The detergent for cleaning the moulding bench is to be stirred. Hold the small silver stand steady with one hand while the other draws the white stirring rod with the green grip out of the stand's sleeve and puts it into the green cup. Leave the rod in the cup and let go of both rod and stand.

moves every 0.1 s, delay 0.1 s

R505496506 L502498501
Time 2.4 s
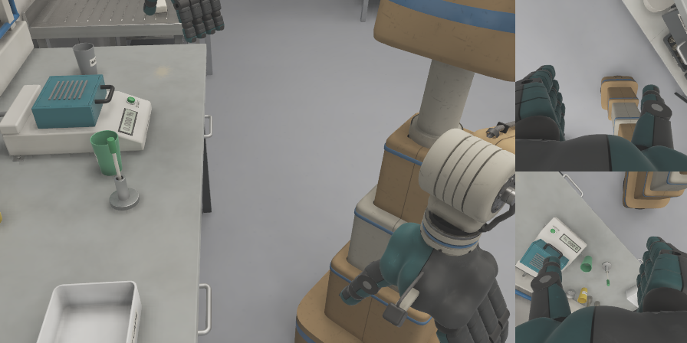C538 R456603521501600500577499436157t500404681i543593684m514593684r486593684l457593684e498512590 L554642345500600500424500566157t500597680i543407683m514407683r486407683l457407683e615593400

R506498505t500506500i500494500m500494500r500494500l500494500
R508501505499500500500t500511500i500489500m500489500r500489500l500489500e500501499
R509505505t500511500i500489500m500489500r500489500l500489500e497522511
R509509505498499499500t500510499i500489500m500489500r500489500l500489500e497527513
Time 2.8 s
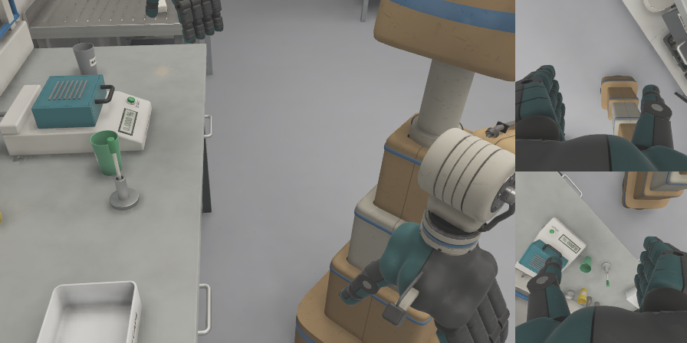C538 R457605521501600499577499436145t500413681i543583684m514583684r486583684l457583684e498515591 L554641345500600500425500566157t500597680i543407683m514407683r486407683l457407683e615593400

R511514505498498499500t500509499i500489500m500489500r500489500l500489500e498521510
R513517504497499499500t500510499i500489499m500489499r500489499l500489499e498522508
R513521503496499499500t500510499i500490499m500490499r500490499l500490499e499530511
R514526501495498499500t500510500i500489500m500489500r500489500l500489500e499540514
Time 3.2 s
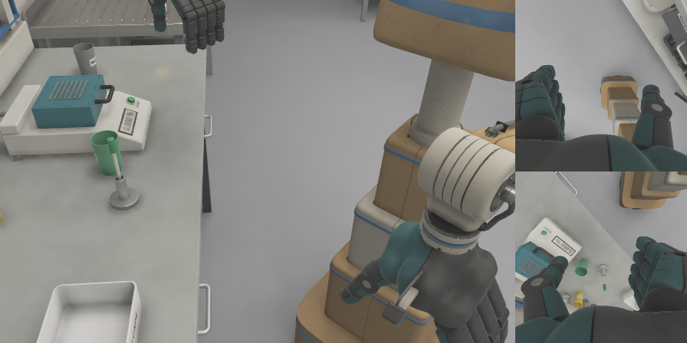C538 R460614521503600495578494437122t500423681i543570683m514570683r486570683l457570683e497523594 L554641345500600500424500566157t500597680i543407683m514407683r486407683l457407683e615593400

R514531500494499499500t500511500i500488500m500488500r500488500l500488500
R513535498493499499500t500511500i500488500m500488500r500488500l500488500
R511536496492500500500t500511500i500488500m500488500r500488500l500488500
R510537494492500501500t500511500i500488500m500488500r500488500l500488500
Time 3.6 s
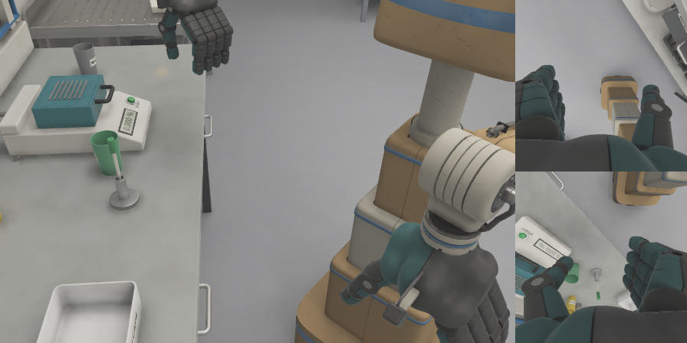C538 R464630519505599485578486440097t500434681i543557683m514557683r486557683l457557683e499543601 L554641345500600500424500566157t500597680i543407683m514407683r486407683l457407683e615593400

R506538493493500504500t500511500i500488500m500488500r500488500l500488500
R500538493495501508500t500511500i500488500m500488500r500488500l500488500
R495537491495502510500t500511500i500488500m500488500r500488500l500488500 L502499500
R491535487495503511500t500511500i500488500m500488500r500488500l500488500
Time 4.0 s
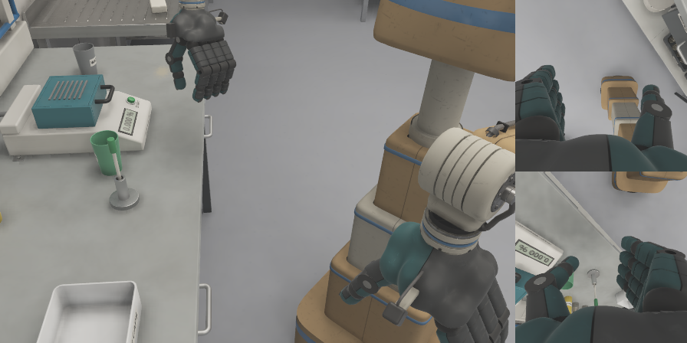C538 R464648515497597475579487440072t500445681i543543684m514543684r486543684l457543684e506569603 L554641345500600500424500566157t500597680i543407683m514407683r486407683l457407683e615593399

R485530483496505512500t500512500i500495500m500495500r500495500l500495500
R479524480496507512500t500512500i500495500m500495500r500495500l500495500
R475519477496508511500t500512500
R474515475496509510500t500506498i500495499m500495499r500495499l500495499
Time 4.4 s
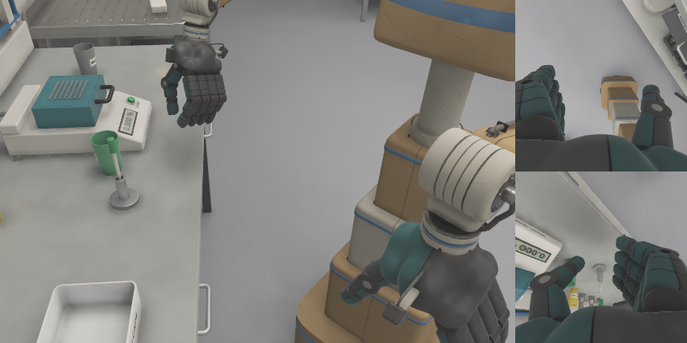C538 R455660505479593469575495434053t500457681i543536684m514536684r486536684l457536684e514594596 L554641345500600500424500566157t500597680i543407683m514407683r486407683l457407683e615593399

R474513473496509509500t500502500i500499500m500499500r500499500l500499500
R476512471496509508500t500503500i500499500m500499500r500499500l500499500
R480510470497508507500t500511498i500496499m500496499r500496499l500496499
R484508471498507506500t500502500i500501500m500501500r500501500l500501500
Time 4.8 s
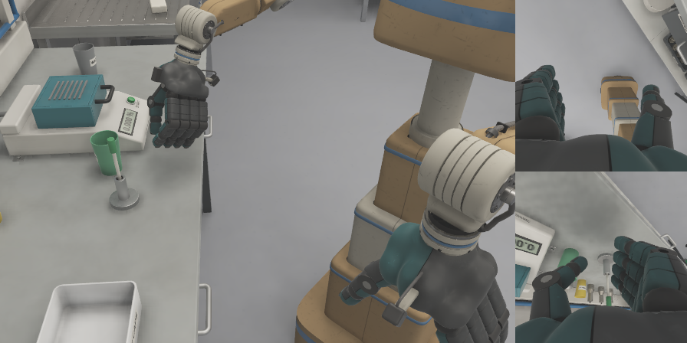C538 R444667492465588467566498425046t500461680i543533683m514533683r486533683l457533683e518610580 L554642345500600500424500566157t500597680i543407683m514407683r486407683l457407683e615593400

R488506473499506505500t500501500i500501500m500501500r500501500l500501500
R492505476499505504500
R495503480499504503500
R496502484499503502500
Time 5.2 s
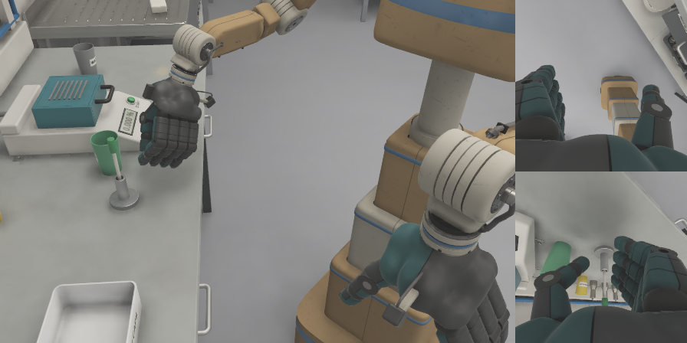C538 R440670481459585469560500420045t500463680i543534683m514534683r486534683l457534683e520618567 L554642345500600500424500566157t500597680i543407683m514407683r486407683l457407683e615593400

R498501488499502501500
R499499491499501501500
R500499495500501501500
hold
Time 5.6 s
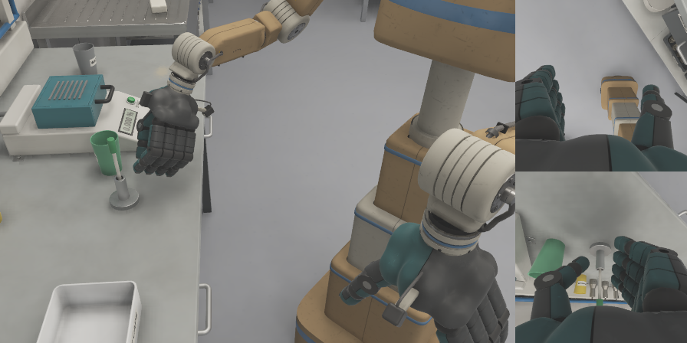C538 R439671477457585469558500419045t500463680i543534683m514534683r486534683l457534683e521619562 L554642345500600500424500566157t500597680i543407683m514407683r486407683l457407683e615593400

hold
hold
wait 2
R502496501
R502495501
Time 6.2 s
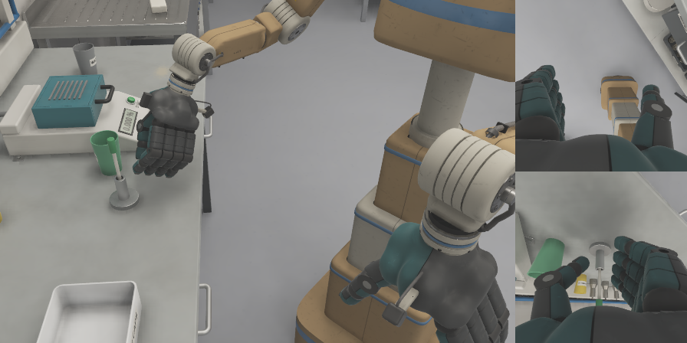C538 R439671477457585469558500418045t500463680i543534683m514534683r486534683l457534683e521619562 L554642345500600500424500566157t500597680i543407683m514407683r486407683l457407683e615593400

hold
hold
R498501498t500501500i500499500m500499500r500499500l500499500
R494503495t500502500
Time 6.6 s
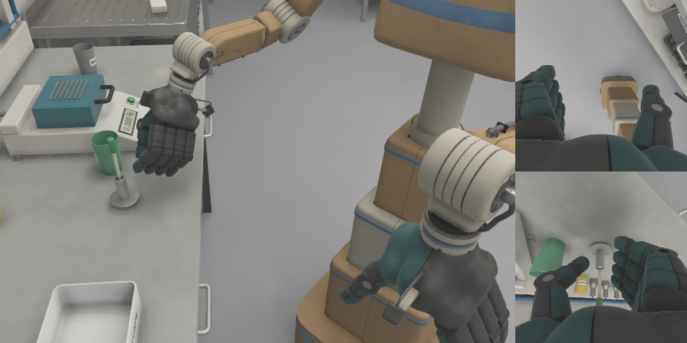C538 R438671477457585469558500418045t500463680i543534683m514534683r486534683l457534683e521619561 L554641345500600500424500566157t500597680i543407683m514407683r486407683l457407683e615593400

R489506492t500500501i500501500m500501500r500501500l500501500
R486509490i500500501m500500501r500500501l500500501
R484509488
R484509488i500499500m500499500r500499500l500499500
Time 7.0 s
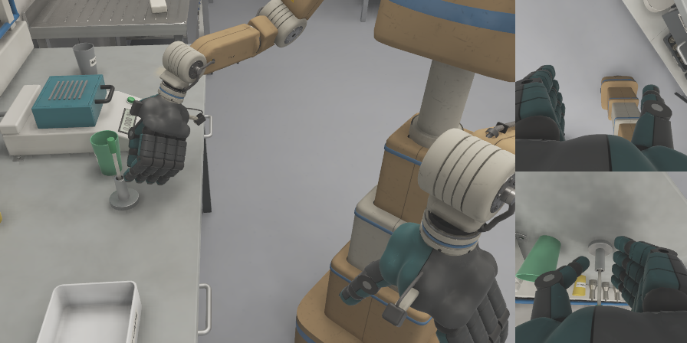C538 R432676472457585469558500418045t500463681i543534684m514534684r486534684l457534684e518619554 L554642345500600500424500566157t500597680i543407683m514407683r486407683l457407683e615593400

R486508490t500501500
R489506492
R492503495t500505499i500498500m500498500r500498500l500498500
R495502496t500503499
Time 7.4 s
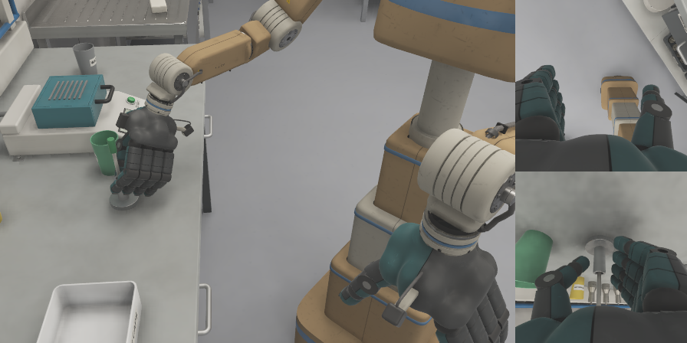C538 R426679468457585469558500418043t500464681i543533683m514533683r486533683l457533683e515618547 L554642345500600500424500566157t500597680i543407683m514407683r486407683l457407683e615593400

Rt500506499i500498500m500498500r500498500l500498500
Rt500501500
hold
Rt500502500i500497500m500497500r500497500l500497500
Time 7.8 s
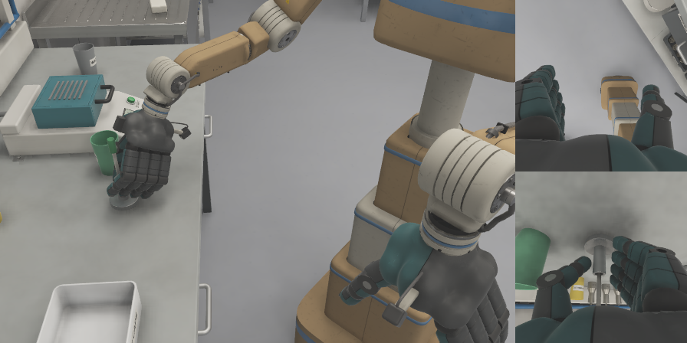C538 R425680467457585469558500418038t500467680i543531684m514531684r486531684l457531684e514618546 L554642345500600500424500566157t500597680i543407683m514407683r486407683l457407683e615593400

Rt500505500i500495500m500495500r500495500l500495500
Ri500495500m500495500r500495500l500495500
Rt500505500i500495500m500495500r500495500l500495500
Rt500505500i500495500m500495500r500495500l500495500
Rt500505500i500495500m500495500r500495500l500495500
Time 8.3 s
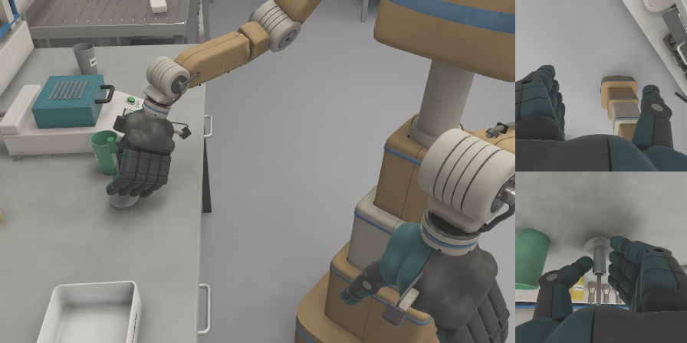C538 R425680467457585469558500418028t500471680i543525683m514525683r486525683l457525683e514618546 L554642345500600500424500566157t500597680i543407683m514407683r486407683l457407683e615593400

Rt500499500i500495500m500495500r500495500l500495500
Rt500499500i500495500m500495500r500495500l500495500
Ri500495500m500495500r500495500l500495500
Rt500499500i500495500m500495500r500495500l500495500
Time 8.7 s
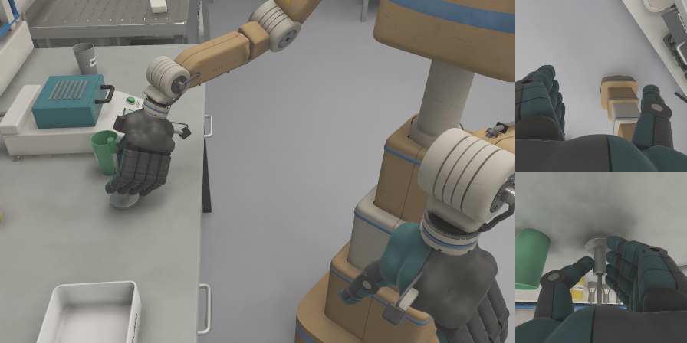C538 R425680467457585469558500418021t500472680i543519684m514519684r486519684l457519684e514618546 L554641345500600500424500566157t500597680i543407683m514407683r486407683l457407683e615593400

Ri500495500m500495500r500501500l500495500
Ri500495500m500495500l500495500
Ri500495500m500495500r500502500l500495500
Ri500494500m500494500l500494500
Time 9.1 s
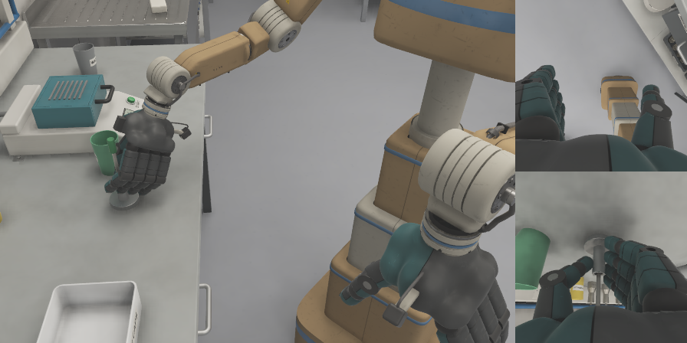C538 R425680467457585469558500418019t500471680i543516684m514516684r486516684l457516684e514618546 L554642345500600500424500566157t500597680i543407683m514407683r486407683l457407683e615593400

hold
Ri500494500m500494500l500494500
Ri500493499m500493499l500493499
Ri500498499m500498499r500498499l500498499
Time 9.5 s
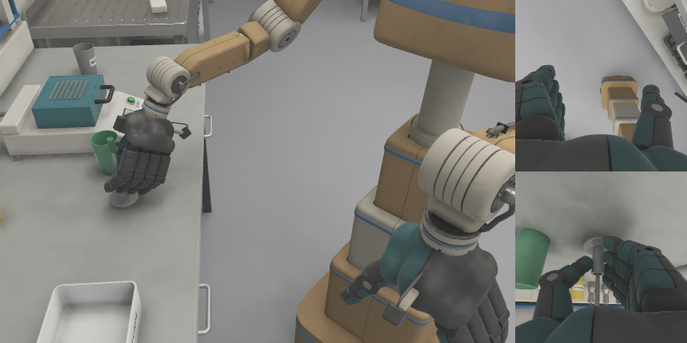C538 R425680467457585469558500418018t500470681i543514684m514513684r486514684l457513684e514618546 L554642345500600500424500566157t500597680i543407683m514407683r486407683l457407683e615593400

Rt500511497i500495498m500495498r500495498l500495498
Rt500521492i500491496m500491496r500491496l500491496
Rt500528489i500488495m500488495r500488495l500488495
Rt500526489
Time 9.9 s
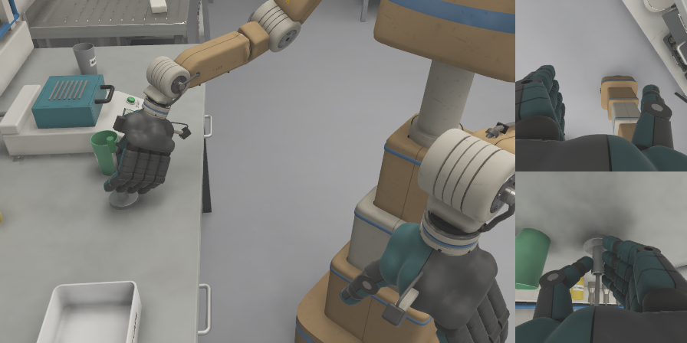C538 R425680467457585469558500418014t500473679i543512684m514512684r486512684l457512684e514618546 L554642345500600500424500566157t500597680i543407683m514407683r486407683l457407683e615593400

Rt500525490
Rr500488495
hold
hold
hold
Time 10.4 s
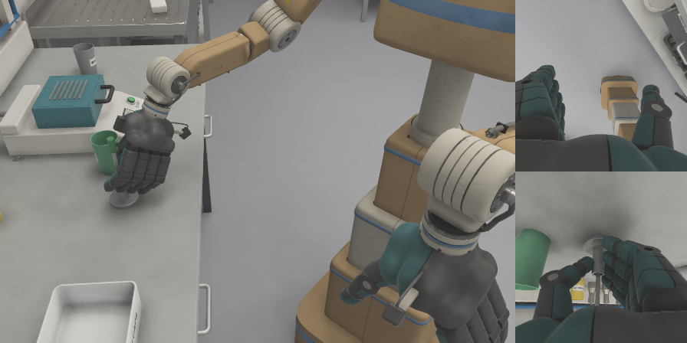C538 R425680467457585469558500418013t500474679i543512684m514512684r486512684l457512684e514618546 L554642345500600500424500566157t500597680i543407683m514407683r486407683l457407683e615593400

hold
R501496499
hold
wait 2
R502493500
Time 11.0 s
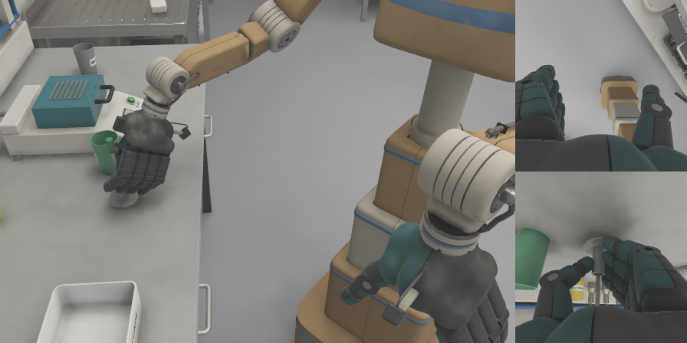C538 R425680467457585469558500418013t500474679i543512684m514512684r486512684l457512684e514618545 L554642345500600500424500566157t500597680i543407683m514407683r486407683l457407683e615593400

R502489500
R502484501
R502481501
R501483501
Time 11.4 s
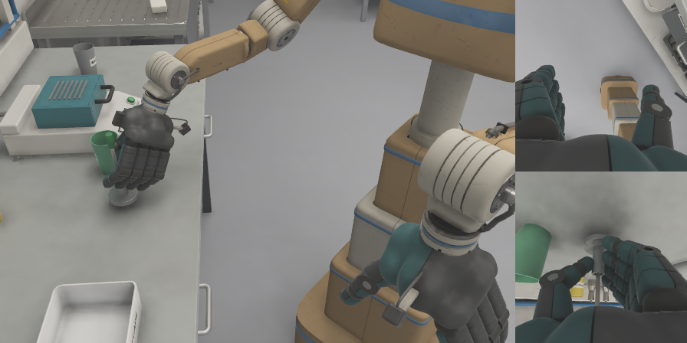C538 R425675467457585469558500418013t500474679i543512684m514512684r486512684l457512684e513617547 L554642345500600500424500566157t500597680i543407683m514407683r486407683l457407683e615593400

R501487501
R502492500
hold
hold
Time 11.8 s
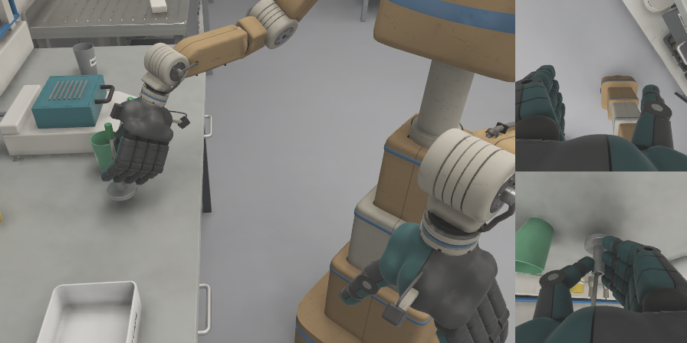C538 R425672467457585469558500418013t500474679i543512684m514512684r486512684l457512684e513616548 L554642345500600500424500566157t500597680i543407683m514407683r486407683l457407683e615593400

hold
hold
hold
R501497501
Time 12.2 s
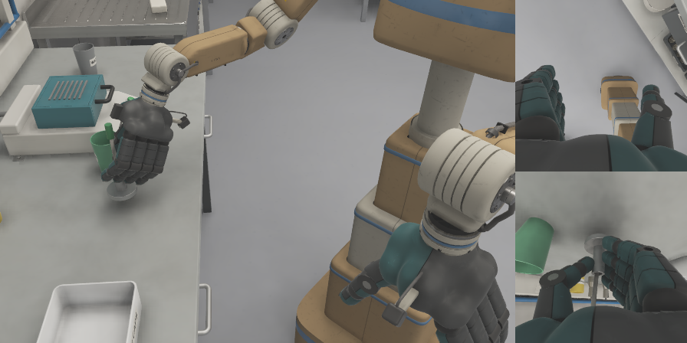C538 R425672467457585469558500418013t500474679i543512684m514512684r486512684l457512684e513616548 L554641345500600500424500566157t500597680i543407683m514407683r486407683l457407683e615593400

hold
R502497501
hold
Rt500523491r500487494
R502496500 L502499502t500497500i500503500m500503500r500503500l500503500
R504491499500498500500 L499501506502501502500t500491500i500509500m500509500r500509500l500509500
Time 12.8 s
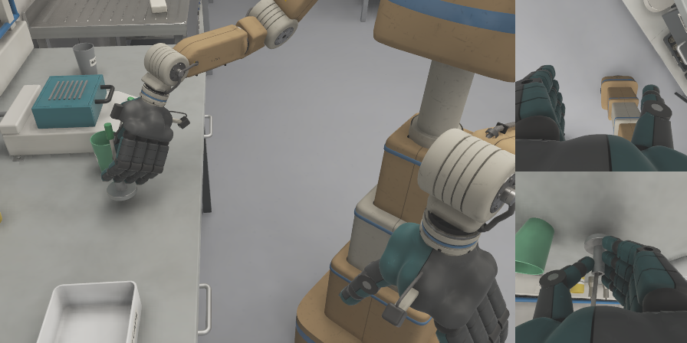C538 R425673467457585469558500418013t500474679i543512684m514512684r486512684l457512684e513616548 L554642345500600500424500566157t500597680i543407683m514407683r486407683l457407683e615593400

R507485497500496500500 L495505512504502504500t500488500i500512500m500512500r500512500l500512500
R514481494499492501500 L491508519507504506500t500489500i500512500m500512500r500512500l500512500
R522480491499487501500 L487511525510505508500t500490499i500511500m500511500r500511500l500511500
R530476487499482500500 L483512533513505510500t500490499i500511500m500511500r500511500l500511500
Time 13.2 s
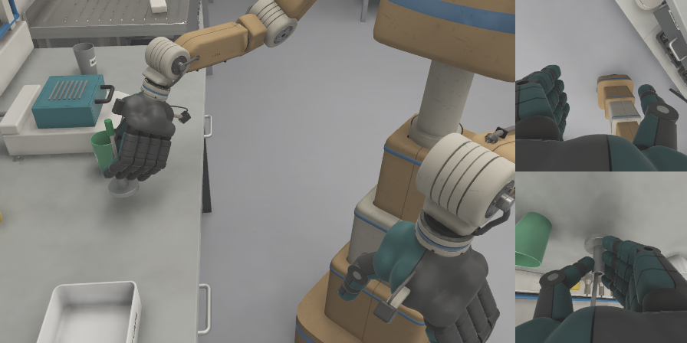C538 R430667465459584465565500424013t500474679i543512684m514512684r486512684l457512684e513616551 L550645351493599508428490569139t500585681i543420684m514420684r486420684l457420684e616595401

R535473483499479500500 L481512539514506511500t500490500i500511500m500511500r500511500l500511500
R538472482499477500500 L479510542515506513500t500489500i500511500m500511500r500511500l500511500
R539470481499475499500 L479507544517505514500t500489500i500511500m500511500r500511500l500511500
R540469480498475499500 L479503545518504515500t500489500i500511500m500511500r500511500l500511500
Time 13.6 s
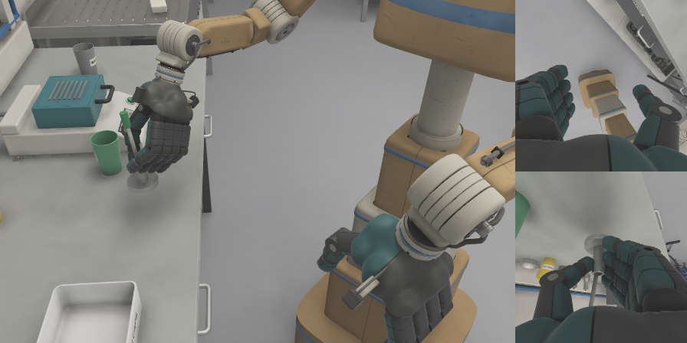C538 R445656458472584453586500449013t500474679i543512684m514512684r486512684l457512684e513615556 L540650368478593530438463569116t500574681i543433684m514433684r486433684l457433684e616600405

R540469479498475499500 L479499545518504516500t500489500i500511500m500511500r500511500l500511500
R540469480499475500500 L481495545519503517500t500489500i500511500m500511500r500511500l500511500
R539469480498475500500 L481490544520502517500t500489500i500511500m500511500r500511500l500511500
R540468479498475499500 L482484544521501517500t500489500i500512500m500512500r500512500l500512500
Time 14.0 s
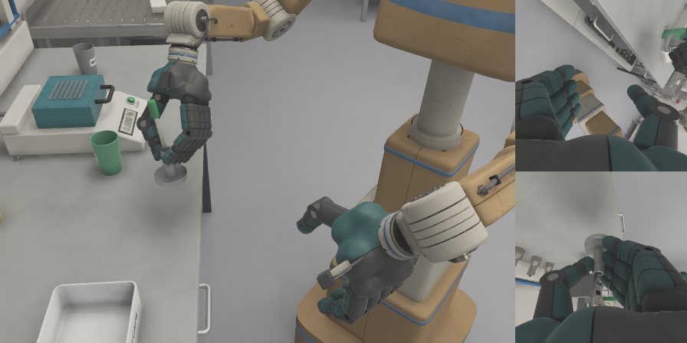C538 R463644450491583445599500484013t500474679i543512684m514512684r486512684l457512684e511614554 L529649388459574554455432558092t500563681i543446684m514446684r486446684l457446684e618605409

R540467479499475499500 L482479542522500518500t500489500i500512500m500512500r500512500l500512500
R540467478499475499500 L484475537523498519500t500489500i500512500m500512500r500512500l500512500
R541467478498475499500 L486472533524497519500t500489500i500513500m500513500r500513500l500513500
R540467479498475499500 L490472525522496517500t500488500i500513500m500513500r500513500l500513500
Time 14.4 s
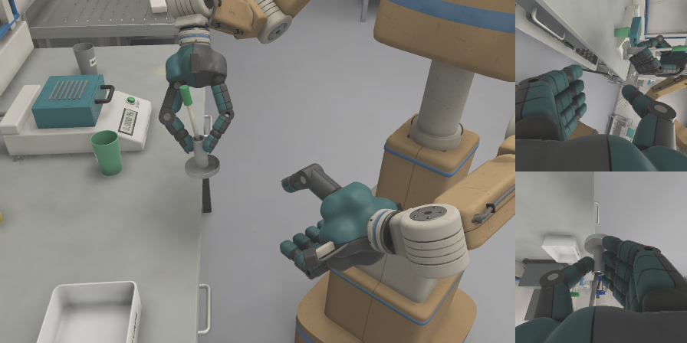C538 R480631442513582444598500521013t500474679i543512684m514512684r486512684l457512684e508613543 L520640405443539572477408532067t500552681i543459684m514459684r486459684l457459684e620610415

R538469480499477499500 L493475517518496513500t500488500i500506500m500506500r500506500l500506500
R533473482499480499500 L496480510514497510500t500488500i500506500m500506500r500506500l500506500
R527477485499483499500 L499486506510498507500t500487500
R519483490499488500500 L501492503t500497499i500504499m500504499r500504499l500504499
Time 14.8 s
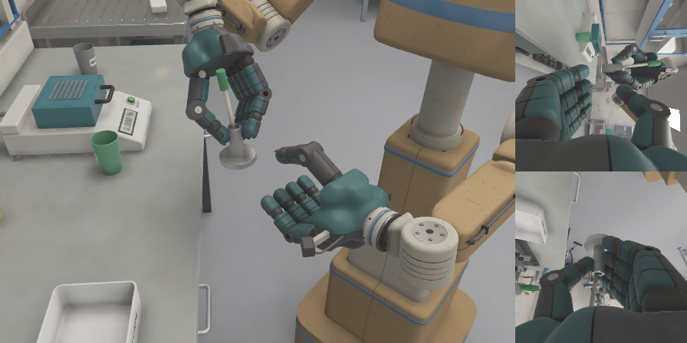C538 R496620435530581450586500551013t500474679i543512684m514512684r486512684l457512684e507611529 L516630411434510575494401508045t500540681i543469684m514469684r486469684l457469684e621613418

R513487494499492500500 Lt500489496i500506498m500506498r500506498l500506498
R508493498 L502497502500500501500t500495500i500501500m500501500r500501500l500501500
Lt500492499i500502500m500502500r500502500l500502500
Lt500501501i500498501m500498501r500498501l500498501
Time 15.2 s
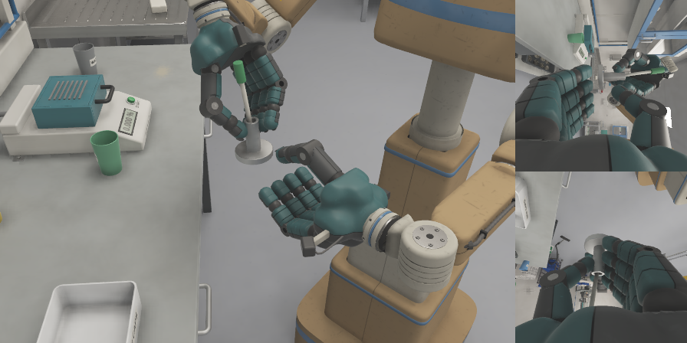C538 R500617433535581452580500560013t500474679i543512684m514512684r486512684l457512684e507610525 L515629412434507575496400506033t500532679i543473683m514473683r486473683l457473683e621613418

R501497500 Lt500500501
hold
hold
Rr500486493 L503497501
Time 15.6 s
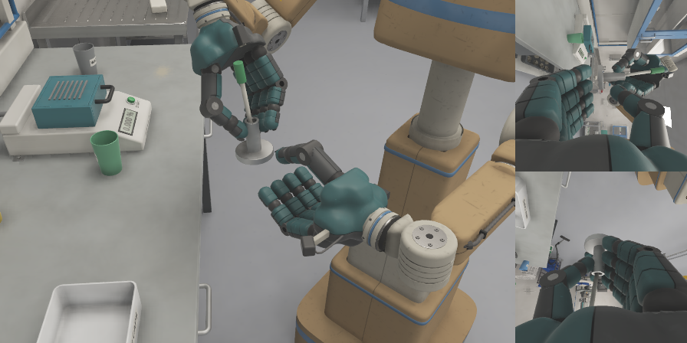C538 R500617433535581452580500559013t500474679i543512684m514512684r486512684l457512684e507610525 L515629412434507575496400506034t500532680i543472684m514472684r486472684l457472684e621613418

R502497501 L504496501
L504497501
hold
hold
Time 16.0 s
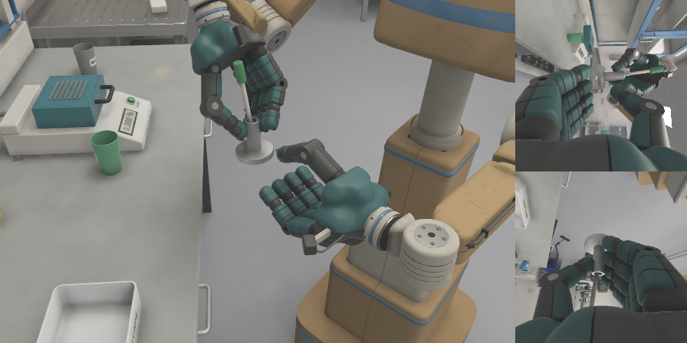C538 R500616433535581452580500559013t500474679i543512684m514512684r486512684l457512684e507610525 L516629412434507575496400506034t500532681i543472684m514472684r486472684l457472684e621613419

hold
L499499504501500499500t500499500i500501500m500501500r500501500l500501500
L496500509
L492502513500500499500
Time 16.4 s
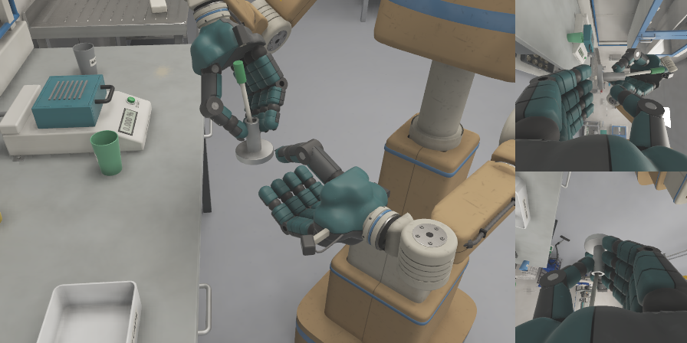C538 R500616433535581452580500559013t500474679i543512684m514512684r486512684l457512684e507610525 L514629413434507575495400505033t500531681i543473684m514473684r486473684l457473684e620614420

L489502516500500499500
L489501516501500499500
L491500513t500497500i500502500m500502500r500502500l500502500
L494499511t500495499
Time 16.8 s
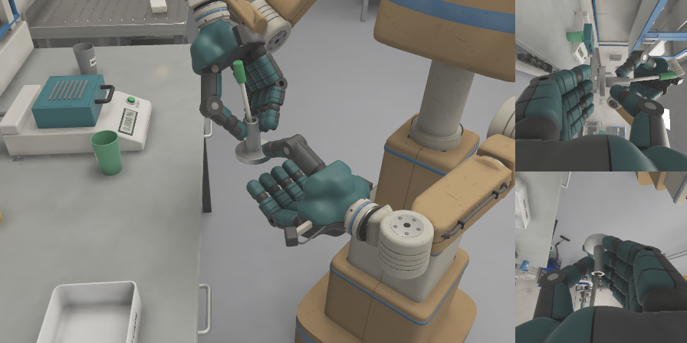C538 R500617433535581452580500559013t500474679i543512684m514512684r486512684l457512684e507610525 L509631419434507575494400504032t500531681i543473684m514473684r486473684l457473684e616613423

L496498508t500497500
L499498505t500495498i500502499m500502499r500502499l500502499
Lt500499500i500501500m500501500r500501500l500501500
hold
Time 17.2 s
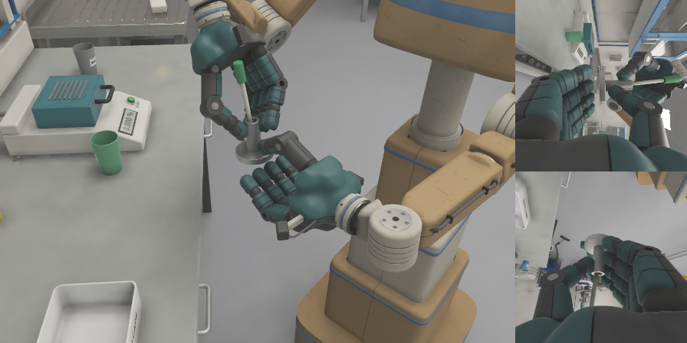C538 R500616433535581452580500559013t500474679i543512684m514512684r486512684l457512684e507610525 L507631422434507575494400504026t500527680i543476683m514476683r486476683l457476683e615614424

Lt500499500i500502500m500502500r500502500l500502500
Rt500522492r500485493 Lt500496500i500505500m500505500r500505500l500505500
hold
Li500504500m500504500r500504500l500504500
Lt500496500i500504500m500504500r500504500l500504500
Li500504500m500504500r500504500l500504500
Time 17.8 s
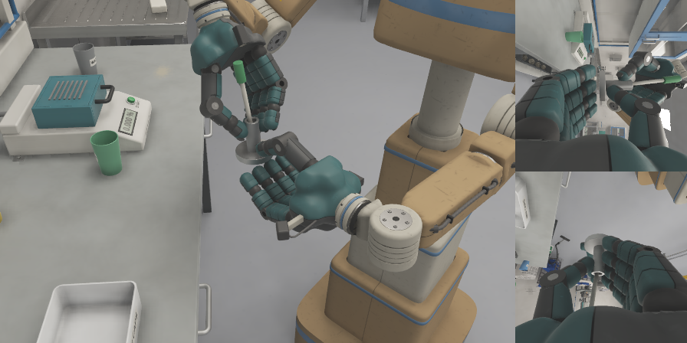C538 R500616433535581452580500559013t500474679i543512684m514512684r486512684l457512684e507610525 L507631421434507575494400504018t500524680i543481683m514481683r486481683l457481683e615614424

Lt500496500i500504500m500504500r500504500l500504500
Li500504500m500504500r500504500l500504500
Lt500501500i500504500m500504500r500504500l500504500
Li500504500m500504500r500504500l500504500
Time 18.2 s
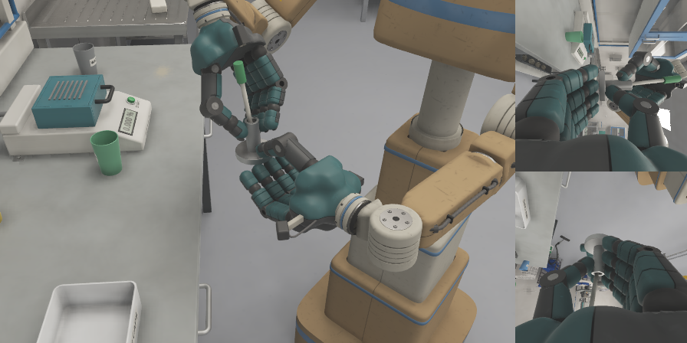C538 R500617433535581452580500559013t500474679i543512684m514512684r486512684l457512684e507610525 L507631421434507575494400504010t500521680i543485683m514485683r486485683l457485683e615614424

Li500505500m500499500r500499500l500505500
Lt500501500i500505500r500499500l500505500
Li500505500l500505500
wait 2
Lt500496499i500502499m500502499r500502499l500502499
Lt500486495i500506498m500506498r500506498l500506498
Lt500477490i500510496m500510496r500510496l500510496
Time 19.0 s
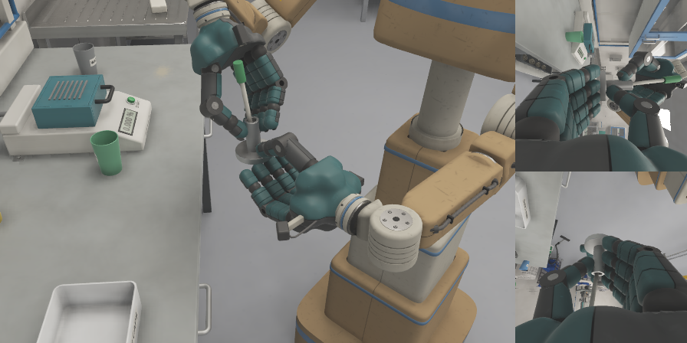C538 R500616433535581452580500559013t500474679i543512684m514512684r486512684l457512684e507610525 L507631421434507575494400504008t500522680i543488683m514488683r486488683l457488683e615614424

Lt500476489i500511496m500511496r500511496l500511496
Lm500511495r500511495
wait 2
R502499500t500511497i500494498m500494498r500492497l500494498
Rt500501500i500501500m500501500r500501500l500501500
Rt500499500
Rt500499500i500502500m500502500r500502500l500502500
